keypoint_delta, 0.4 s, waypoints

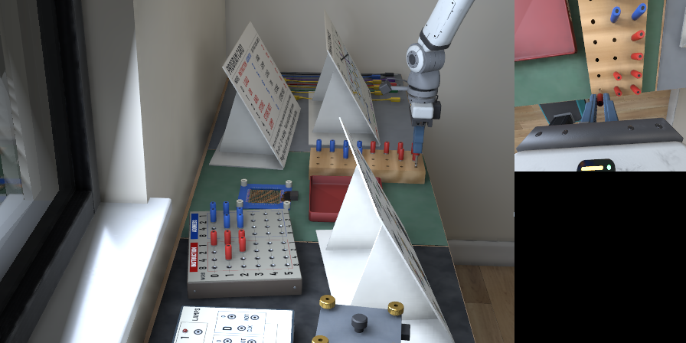R 382 791 1803, 0 100 0, 10 0 99, 12. Base. Camera 880, 0 43 90, 100 0 0

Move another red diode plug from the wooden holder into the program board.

R455441468499500513499500489
